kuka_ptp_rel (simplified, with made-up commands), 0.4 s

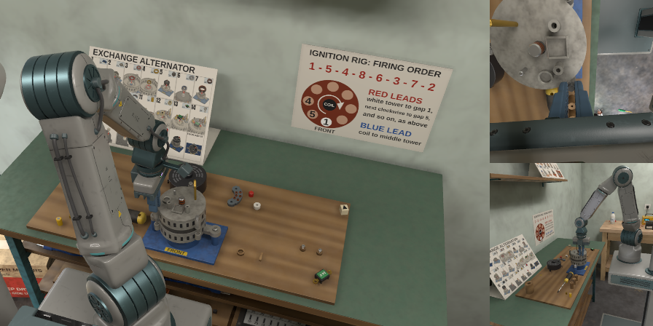R joints -64 16 -53 137 22 36 80, 375 86 162, 0 0 -100, -100 -5 0, 9. Torso joints 589. Base. Camera -416 -314 1087, 73 17 -67, 26 -96 4

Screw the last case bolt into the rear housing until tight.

PTP_REL {A1 -0.04, A2 -0.20, A3 -0.21, A4 -0.01, A5 -0.28, A6 0.12, A7 0.06}
GRIP(23.8)
